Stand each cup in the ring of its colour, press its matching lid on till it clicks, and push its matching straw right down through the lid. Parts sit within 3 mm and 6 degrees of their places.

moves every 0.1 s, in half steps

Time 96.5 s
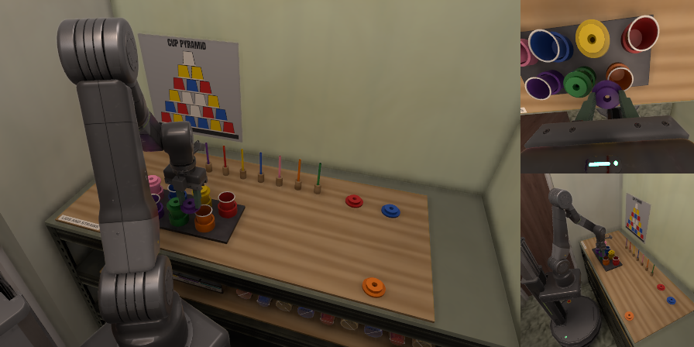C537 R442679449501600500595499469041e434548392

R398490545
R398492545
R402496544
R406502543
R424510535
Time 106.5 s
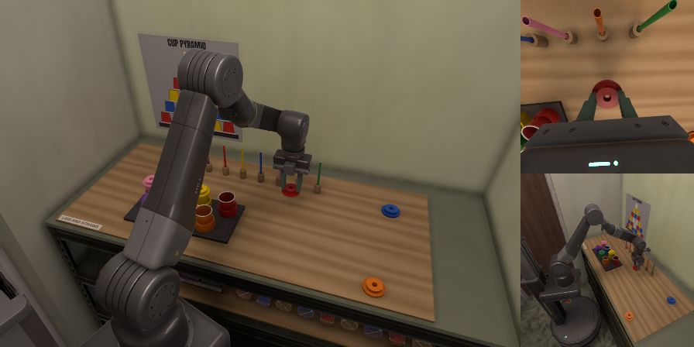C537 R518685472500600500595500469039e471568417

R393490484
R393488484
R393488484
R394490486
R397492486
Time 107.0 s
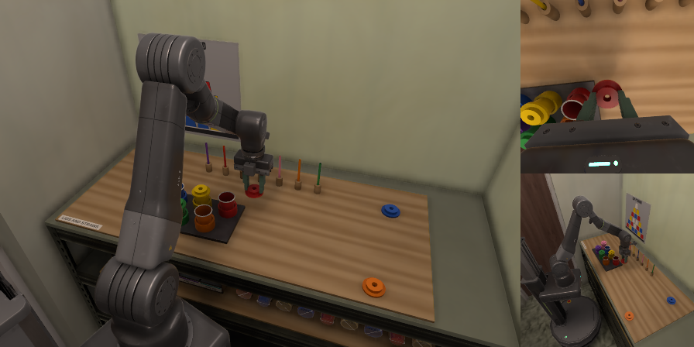C537 R492683469500600500595500469039e455559411

R402492485
R418492485
R442494491
R468496494
hold
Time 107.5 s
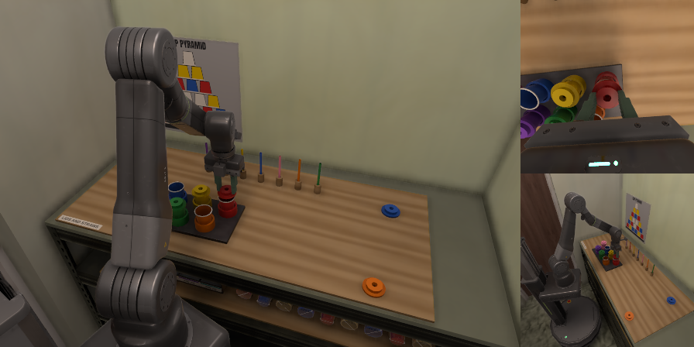C537 R470681466500600500595500469039e445555407

R499498499
hold
R500498497
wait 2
R502498496
hold
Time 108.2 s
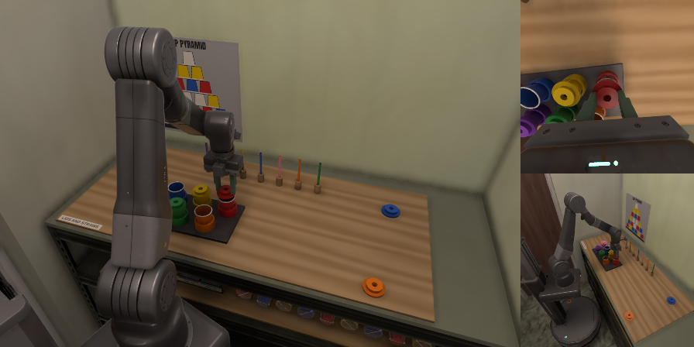C537 R469681466500600500595500469039e445555407

hold
hold
R501510499
R501522499
R500522497
R500516497
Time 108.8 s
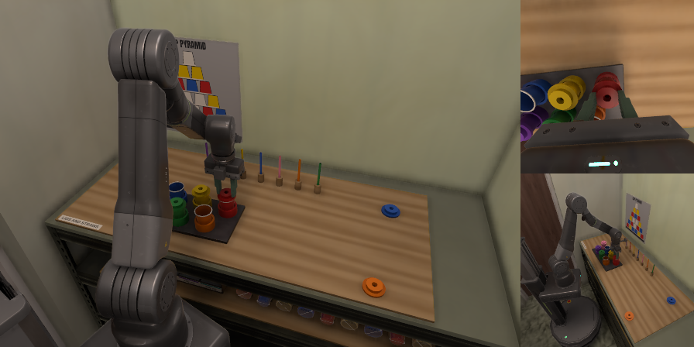C537 R470685466500600500595500469039e446557409

R500516497
R500520497
R499522499
R500526497
R500528497
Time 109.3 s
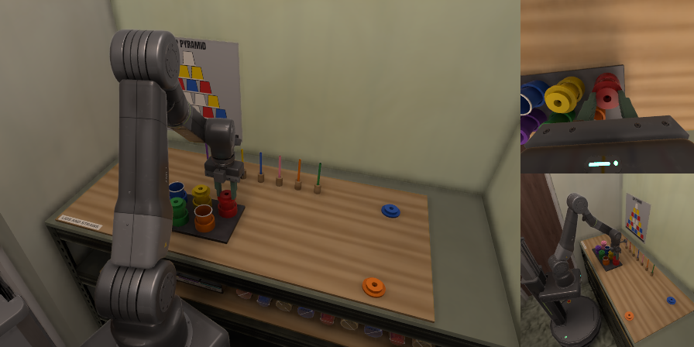C537 R470687466500600501595500469039e446558411

R500524497
R500510497
R500494497500500500521
R500492497500500500500
hold
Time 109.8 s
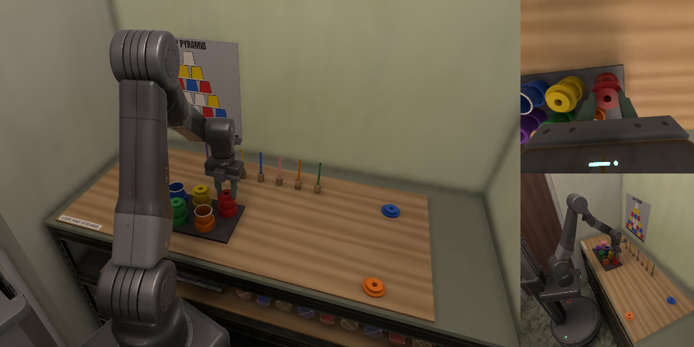C537 R470686466500600500595500469039e446557410

hold
hold
hold
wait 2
R500474497
R506452495
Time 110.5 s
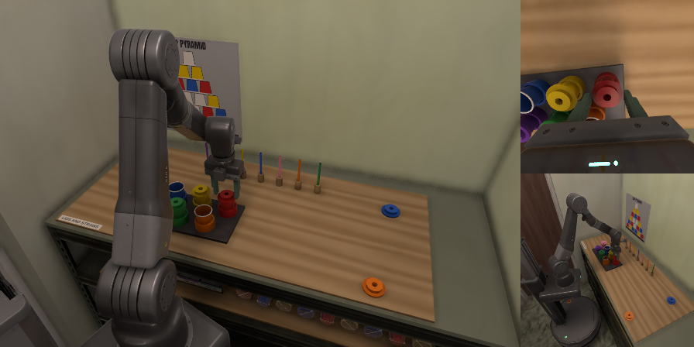C537 R470684466500600500595500469060e446556408

R526452478
R550468462
R570484449
R582496441
R585504438
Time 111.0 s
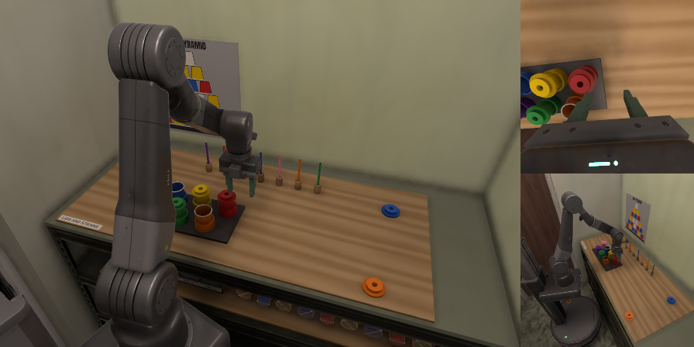C537 R484677456500600501595501469060e451552399

R585506438
R585506438
R585508438
R585508438499500499500
R585508438
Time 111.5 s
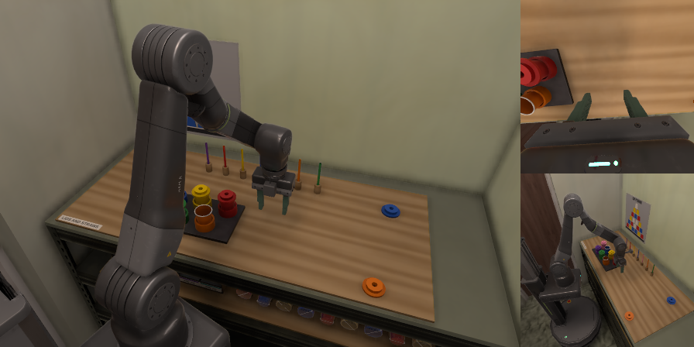C537 R508679439499600500595501469060e463552395

R583506440
R583506440
R583508440
R582508438
R582506438
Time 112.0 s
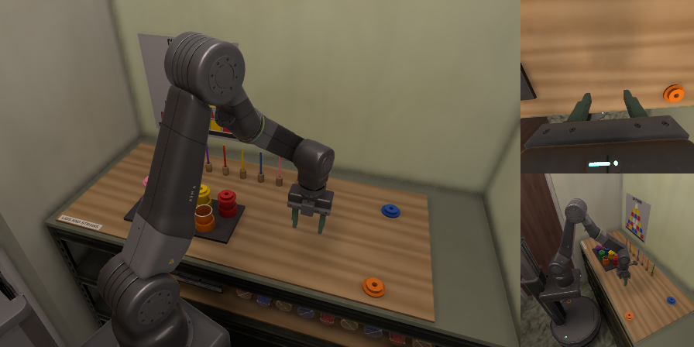C537 R529681424499600500595501469060e476555391

R585506438
R583508440
R583512440
R582516441
R580524442
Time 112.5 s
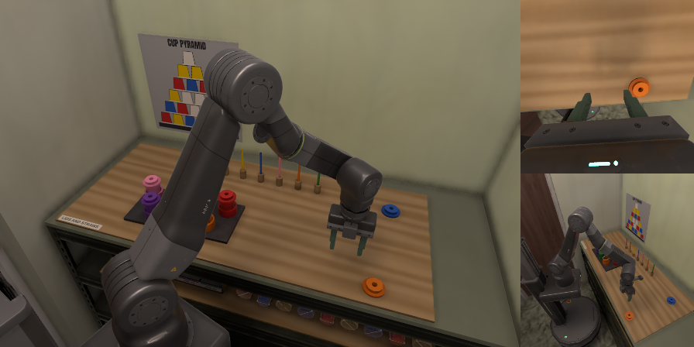C537 R555684406499600500595501469060e492561386

R574536445
R566546450
R550558462
R532564476
R515554489
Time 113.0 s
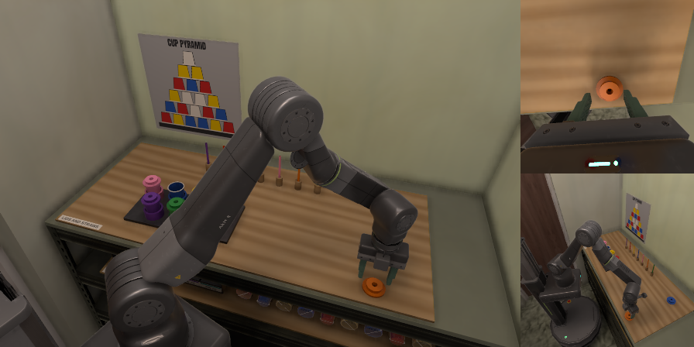C537 R571699394499600500595501469060e508573384

R502538496
R496518498
R497504500
hold
R497498500
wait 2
R496498501
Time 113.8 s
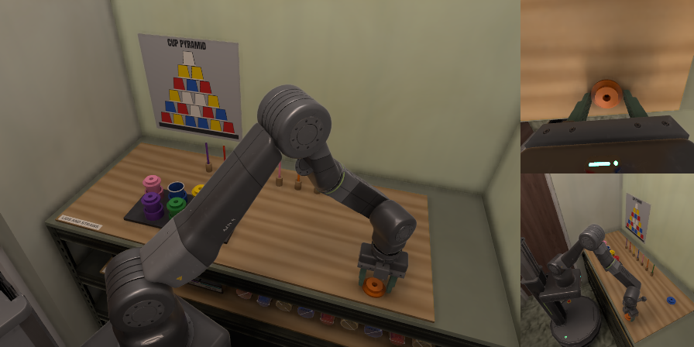C537 R572704394500600500595500469060e511576385

hold
hold
hold
R497498500500500500477
hold
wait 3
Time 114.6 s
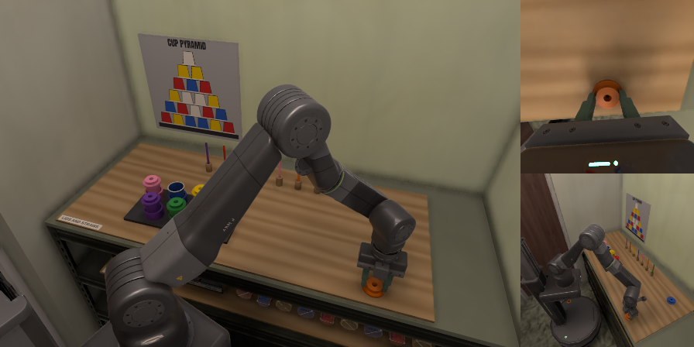C537 R571704394500600500595500469043e511576385

hold
R494486503
R490462504
R470448512
R442448526
